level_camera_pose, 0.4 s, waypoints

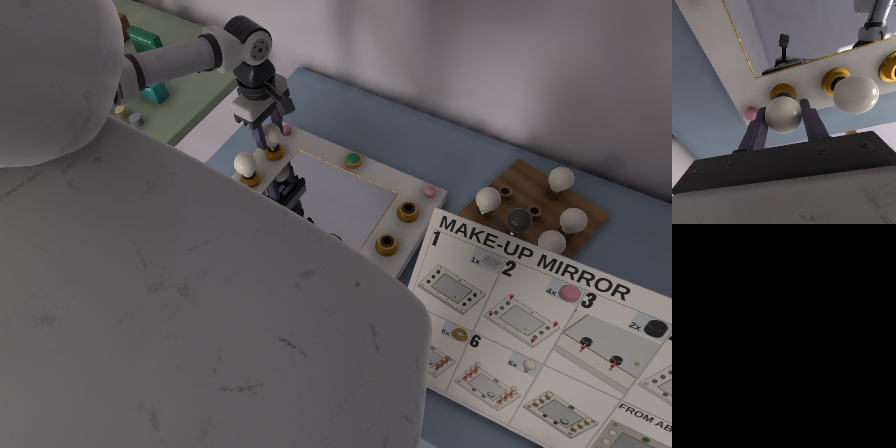R -177 699 686, -1 100 1, -57 0 -82, 44. Base. Camera 787, -5 83 55, 100 6 0
R456675422499600501443500418044 B500500500

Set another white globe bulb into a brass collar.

R456675421499600501400499495040
